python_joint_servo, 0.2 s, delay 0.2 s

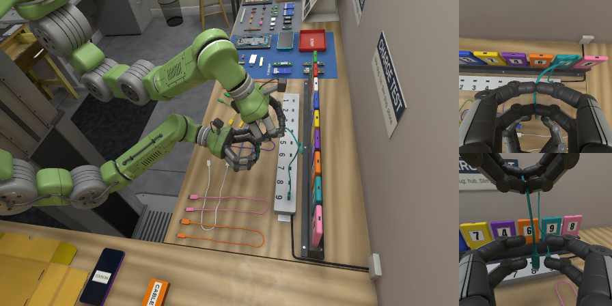R joints -41 -5 38 72 93 66 -43, 636 23 165, 97 -19 -15, -19 -98 2, 25, tips 18 -20 131, 18 21 131, -18 20 130, -18 -20 131. L joints -19 23 67 34 131 118 -113, 684 31 250, 48 0 -88, 1 -100 0, 0, tips 18 7 131, 18 -6 131, -18 -6 131, -18 6 131. Torso joints 668. Base. Camera 712 -423 756, -21 58 -78, 98 17 -14
right.servo_j([-0.713, -0.092, 0.656, 1.258, 1.623, 1.155, -0.747])
right.gripper.move(0.025)
right.move_thumb(0.018, -0.020, 0.131)
right.move_index(0.018, 0.021, 0.131)
right.move_middle(-0.018, 0.020, 0.130)
right.move_ring(-0.018, -0.020, 0.131)
left.servo_j([-0.337, 0.398, 1.162, 0.593, 2.283, 2.056, -1.975])
left.gripper.move(0.000)
left.move_thumb(0.018, 0.007, 0.131)
left.move_index(0.018, -0.006, 0.131)
left.move_middle(-0.018, -0.006, 0.131)
left.move_ring(-0.018, 0.006, 0.131)
torso.move(0.668)
base.move(0.000, 0.000, 0.000)

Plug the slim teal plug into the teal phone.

right.move_thumb(0.018, -0.020, 0.130)
right.move_middle(-0.018, 0.020, 0.131)
right.move_ring(-0.018, -0.021, 0.131)
left.servo_j([-0.370, 0.430, 1.142, 0.566, 2.118, 2.120, -1.776])
left.move_thumb(0.018, -0.001, 0.127)
left.move_index(0.018, 0.005, 0.125)
left.move_middle(-0.018, 0.006, 0.125)
left.move_ring(-0.018, -0.005, 0.124)
